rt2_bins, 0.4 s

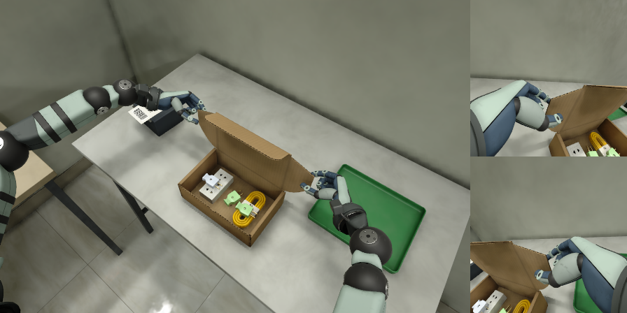R 693 -154 174, -2 91 -42, 100 2 -1, 12, tips 13 22 104, 13 58 105, 5 36 62, -8 34 55. L 685 181 177, 0 -91 -42, -100 -1 3, 12, tips 13 -22 104, 13 -56 105, 6 -37 63, -8 -34 55. Base. Camera 313 -243 769, 45 37 -81, 62 -78 -1

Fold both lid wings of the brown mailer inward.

0 128 128 128 128 128 128 239 128 131 128 128 125 128 128 128 128 128 128 128 128 128 128 128 128 128 239 128 125 128 128 131 128 128 128 128 128 128 128 128 128 128
